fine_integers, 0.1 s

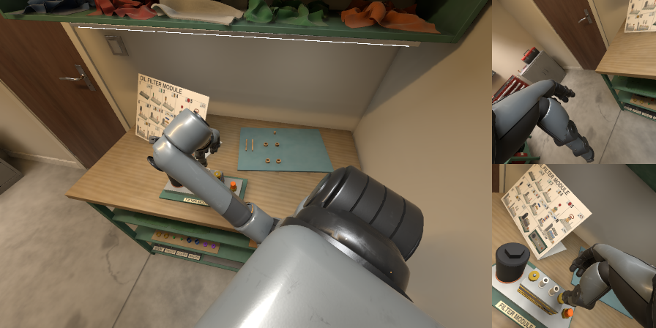R 474 -285 200, 5 -1 -100, 59 -81 4, 40, tips 17 18 124, 26 75 124, 6 75 124, -13 40 66. L 542 272 255, 0 0 -100, -100 0 0, 96, tips 17 13 122, 29 -106 123, 6 -107 125, -18 -107 121. Base. Head -48 48. Camera 103 -60 624, 45 -50 -74, -74 -67 0
47438,-28469,19965,29612,9673,641,4002,1694,1816,12361,2608,7482,12438,560,7456,12433,-1311,4024,6632,54173,27168,25467,22215,-22210,-18,9600,1693,1269,12195,2906,-10600,12348,560,-10691,12459,-1799,-10702,12099,0,0,0,-8387,8385

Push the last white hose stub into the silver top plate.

46793,-28785,21654,29585,9644,577,4041,1705,1827,12363,2568,7503,12438,560,7456,12403,-1333,4037,6578,54184,27249,25450,22210,-22206,-6,9600,1693,1269,12195,2906,-10600,12348,560,-10691,12459,-1799,-10702,12099,0,-1,0,-8383,8386
